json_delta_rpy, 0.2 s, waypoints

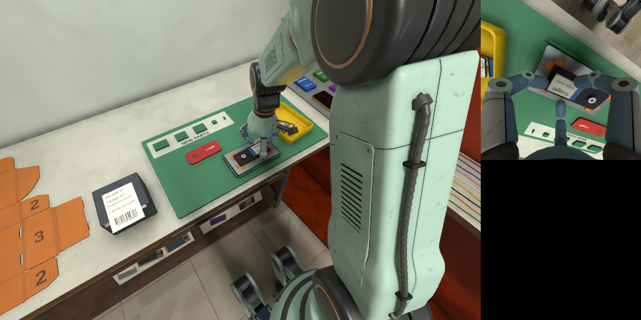R 394 -126 838, 0 0 -100, 0 100 0, 44, tips 0 -30 133, 27 15 133, -26 15 133. Base. Camera 46 171 1384, 50 -32 -81, -53 -84 0

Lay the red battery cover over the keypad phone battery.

{"arm": {"position": {"x": 0.0, "y": 0.0, "z": 9.1}, "thumb": {"thumb_x": 0.0, "thumb_y": 0.1, "thumb_z": 0.1}, "index": {"index_x": -0.2, "index_y": 0.0, "index_z": 0.0}, "middle": {"middle_x": 0.4, "middle_y": 0.4, "middle_z": -0.6}}, "base": {"forward": -0.1, "left": 0.0, "turn_left": 0.0}}
